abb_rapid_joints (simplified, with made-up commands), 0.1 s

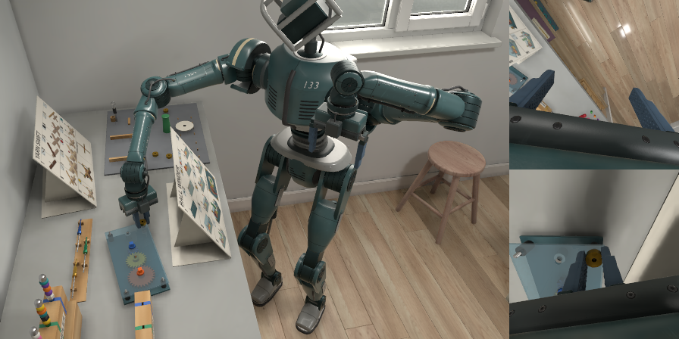R joints 76 41 -102 71 -93 67 138, 535 -294 835, 0 0 -100, -95 30 0, 21. L joints 139 57 -105 109 -56 107 -124, 358 260 1248, 0 0 -100, -4 100 0, 110. Torso joints 447. Base. Camera 1227 604 1932, -65 -43 -63, -57 82 2
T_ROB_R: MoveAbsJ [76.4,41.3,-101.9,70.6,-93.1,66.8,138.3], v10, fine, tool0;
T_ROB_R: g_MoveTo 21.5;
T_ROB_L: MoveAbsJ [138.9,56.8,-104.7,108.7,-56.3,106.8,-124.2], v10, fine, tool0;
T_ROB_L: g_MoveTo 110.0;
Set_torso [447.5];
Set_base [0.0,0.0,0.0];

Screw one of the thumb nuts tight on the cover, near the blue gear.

T_ROB_R: MoveAbsJ [76.1,41.2,-101.4,70.2,-93.1,67.3,150.0], v20, fine, tool0;
T_ROB_R: g_MoveTo 36.5;
T_ROB_L: MoveAbsJ [138.9,56.8,-104.7,108.7,-56.3,106.9,-124.3], v10, fine, tool0;
Set_base [0.1,0.1,0.0];
